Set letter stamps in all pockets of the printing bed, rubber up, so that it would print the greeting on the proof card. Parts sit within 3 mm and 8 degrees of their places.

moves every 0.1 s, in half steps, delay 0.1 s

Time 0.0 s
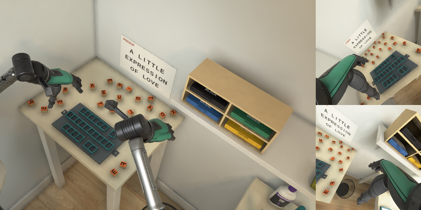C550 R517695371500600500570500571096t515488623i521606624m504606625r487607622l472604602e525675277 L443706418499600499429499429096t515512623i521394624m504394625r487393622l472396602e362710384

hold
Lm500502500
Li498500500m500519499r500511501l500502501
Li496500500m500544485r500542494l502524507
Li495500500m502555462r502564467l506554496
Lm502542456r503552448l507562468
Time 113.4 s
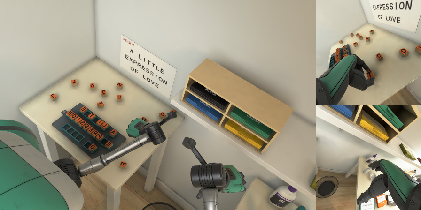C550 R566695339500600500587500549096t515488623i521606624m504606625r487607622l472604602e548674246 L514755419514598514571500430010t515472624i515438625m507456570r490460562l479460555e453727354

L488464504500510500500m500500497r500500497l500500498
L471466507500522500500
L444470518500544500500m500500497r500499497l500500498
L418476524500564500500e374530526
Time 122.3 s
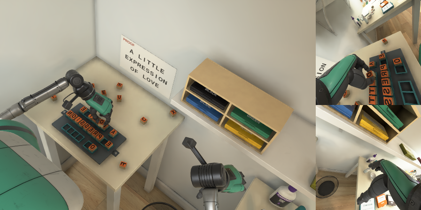C550 R566695339500600500587500549096t515488623i521606624m504606625r487607622l472604602e548674246 L467746421500600501406500535006t515468624i515439625m507455563r490457556l478458551e382710377

L403510461498542503500
L429520473498530503500
L455526484499520502500
L478518493497510501500
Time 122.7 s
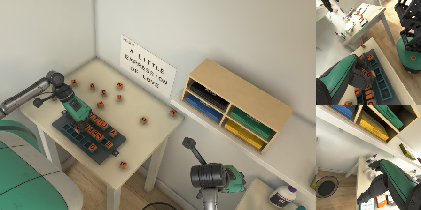C550 R566694339500600500587500549096t515488623i521606624m504606625r487607622l472604602e548674246 L449748414500600501419500558006t515468624i515439625m507455563r490457556l478458551e376709371

hold
L499500502499500502500
hold
L500502500
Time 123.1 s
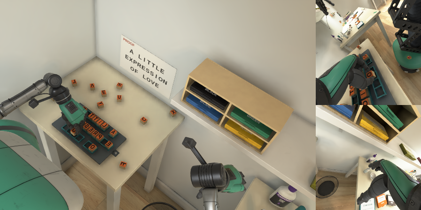C550 R566695339500600500587500549096t515488623i521606624m504606625r487607622l472604602e548674246 L448750414500600499421500561006t515468624i515439625m507455563r490457556l478458551e375708371

L501504498500498500500
L501508498500496500500
L501508498
L500510500500498500500
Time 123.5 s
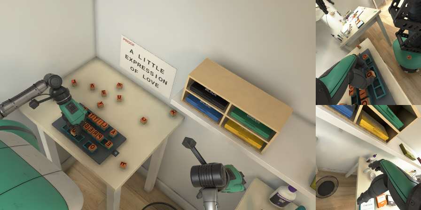C550 R566695339500600500587500549096t515488623i521606624m504606625r487607622l472604602e548674246 L448751413499600500420500560006t515468624i515439625m507455563r490457556l478458551e375709370

L500510500
L500510500
L500508500
L500508500
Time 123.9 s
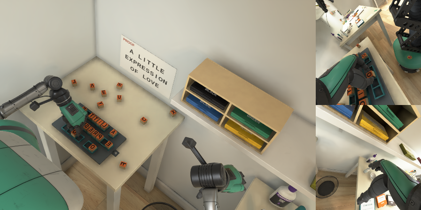C550 R566695339500600500587500549096t515488623i521606624m504606625r487607622l472604602e548674246 L448753413499600499419500559006t515468624i515439625m507455563r490457556l478458551e376709370

hold
hold
hold
L500502500t501493498i501507498
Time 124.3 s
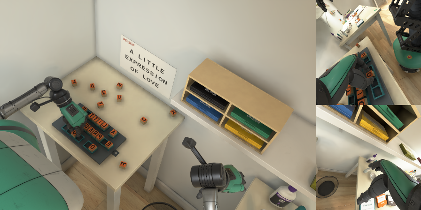C550 R566695339500600500587500549096t515488623i521606624m504606625r487607622l472604602e548674246 L448754413499600500419500559006t515468624i515439625m507455563r490457556l478458551e376709370

Lt500501500i500501500
Li500499500
L500500500t500501500i500498500
L500494500t500501500i500498500
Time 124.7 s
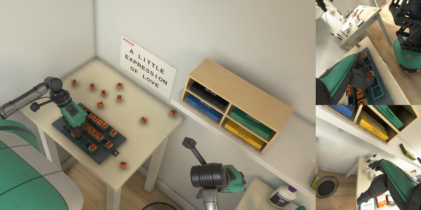C550 R566695339500600500587500549096t515488623i521606624m504606625r487607622l472604602e548674246 L448754413499600500419500559009t515470624i515437626m507455563r490457556l478458551e376709370

L498488499t500502500i500497500
L498478499t500508500i500492500m500501504r500502504l501502502
L502472501500498500500i500492500r500501503l500501502
L511472505499492502500m500500506r500502507l501502506
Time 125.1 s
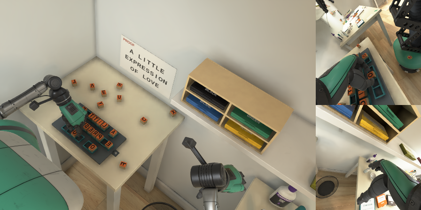C550 R566695339500600500587500549096t515488623i521606624m504606625r487607622l472604602e548674246 L448751414499600500419500558018t515476624i515430626m507456566r490458558l478459553e375709370

L525478510496480502500m500500506r500500504l500500504
L550488519493462503500m500500506r500500504l500501502
L572496529492444504500m499500505r500500502l500500502
L590500539491428503500r500500502
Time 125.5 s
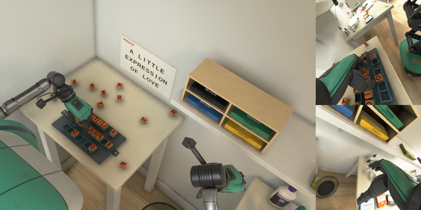C550 R566694339500600500587500549096t515488623i521606624m504606625r487607622l472604602e548674246 L455748416498600496409500542021t515479624i515428626m507456572r490459563l478460556e377709372

L601500544487418501500r500500502
L605498545486412500500m500500501l500500502
L606498543487412498500r500501501
L606500543489412495500r500501501
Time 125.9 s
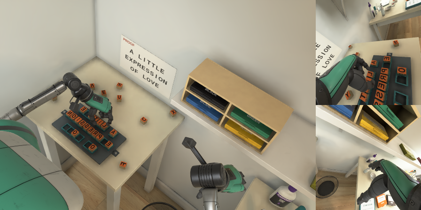C550 R566695339500600500587500549096t515488623i521606624m504606625r487607622l472604602e548674246 L475748425500599486401498485022t515479624i515427626m506456574r490459565l478460559e386713377

L605500545488410492500l501501500e573536506
L606500543490410490500e588542499
L605500542491410489500e602540492
L605500542493412488500e614536485
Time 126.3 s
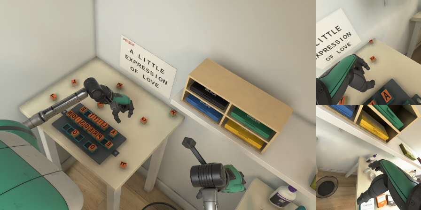C550 R566695339500600500587500549096t515488623i521606624m504606625r487607622l472604602e548675246 L500748434517597482434498425022t515479624i515427626m506456574r490460566l479461559e406721379

L604500539496412488500e626530481
L605502537497410486500e637520477
L608502537500410486500e645502475
L608504537502410487500e651480477
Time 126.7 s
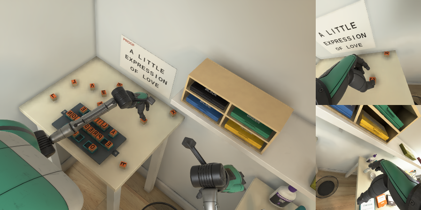C550 R566694339500600500587500549096t515488623i521606624m504606625r487607622l472604602e548674246 L522749443534594495491498400022t515479624i515427626m506456574r490460566l479461559e434725375

L606508533503414488500e651458484
L596512526505424489500e630438501
L585516521507436490500e610418516
L560518519506450492500e591418516
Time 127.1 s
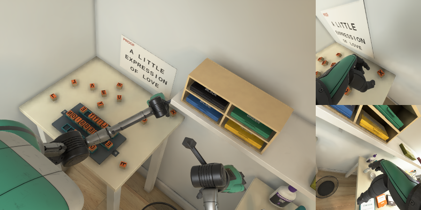C550 R566695339500600500587500549096t515488623i521606624m504606625r487607622l472604602e548675246 L540751449538591515539499408022t515479624i515427626m506456574r490460566l479461559e455717374

L539518514505466496500
L520514506501482498500
L509506501501492498500
hold
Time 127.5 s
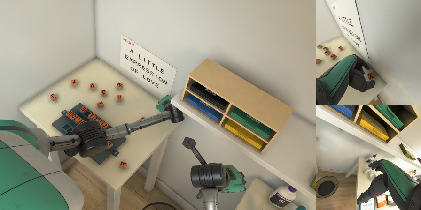C550 R566695339500600500587500549096t515488623i521606624m504606625r487607622l472604602e548674246 L547754452536590526558500418022t515479624i515427626m506456574r490460566l479461559e471702376

L498500499
hold
Lt500499500i500502500
L500504500t500495500i500506500
